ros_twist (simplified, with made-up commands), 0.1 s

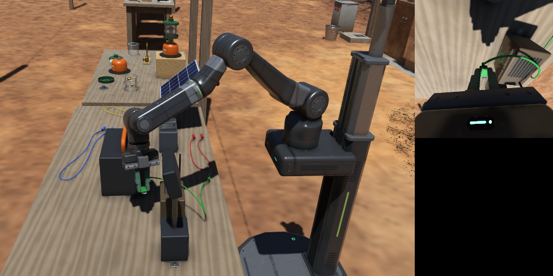R 682 279 117, -8 26 -96, -96 -29 1, 17. Base. Camera 641 1390 864, -13 -88 -45, -99 11 6

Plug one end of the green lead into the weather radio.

twist: {linear: {x: -0.009, y: 0.015, z: -0.097}, angular: {x: 0.01, y: 0.01, z: 1.62}}
gripper: {position: 0.009}
cmd_vel: {linear: {x: 0.000, y: 0.000}, angular: {z: 0.00}}
